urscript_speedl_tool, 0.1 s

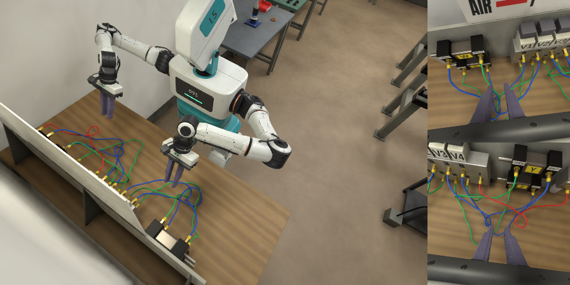R -411 854 719, -20 94 -29, -83 0 56, 26. L -86 835 388, -23 91 -33, -83 0 56, 26. Base. Camera 1095, 8 82 57, 100 -9 0

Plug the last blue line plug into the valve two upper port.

speedl(in_tool([0.000, 0.000, 0.000, 0.00, 0.00, 0.00]), a=5) # right
rq_move(204) # right
speedl(in_tool([-0.038, -0.188, -0.072, -0.01, 0.12, 0.01]), a=5) # left
rq_move(204) # left
set_base([0.000, 0.000, 0.00])
